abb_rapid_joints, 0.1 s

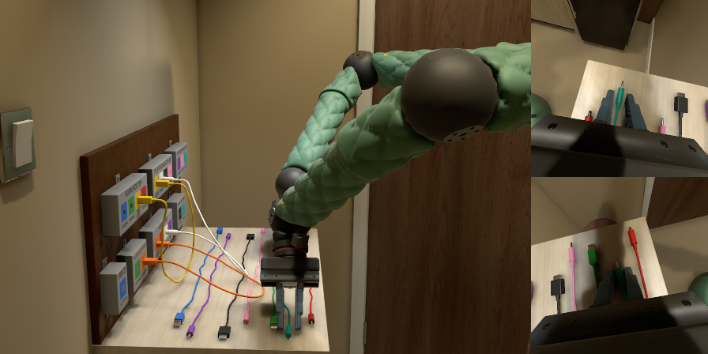R joints 93 37 -125 101 -109 91 -20, 745 -305 818, -1 -60 -80, -100 2 0, 20. L joints 91 32 -123 99 71 -93 160, 755 256 819, 1 60 -80, 100 -2 0, 21. Torso joints 717. Base. Camera 759 1258 1300, 4 -98 -20, -100 -4 0
T_ROB_R: MoveAbsJ [92.6,36.7,-124.6,100.5,-109.2,91.2,-20.1], vmax, fine, tool0;
T_ROB_R: g_MoveTo 20.3;
T_ROB_L: MoveAbsJ [91.3,32.4,-122.6,98.8,71.2,-92.7,159.9], vmax, fine, tool0;
T_ROB_L: g_MoveTo 20.6;
Set_torso [716.9];
Set_base [0.0,0.0,0.0];

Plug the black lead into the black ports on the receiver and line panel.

T_ROB_R: MoveAbsJ [93.6,37.6,-123.5,101.7,-108.8,92.7,-20.6], vmax, fine, tool0;
T_ROB_L: MoveAbsJ [92.6,33.0,-122.1,99.9,72.0,-93.8,159.6], vmax, fine, tool0;
Set_torso [719.7];
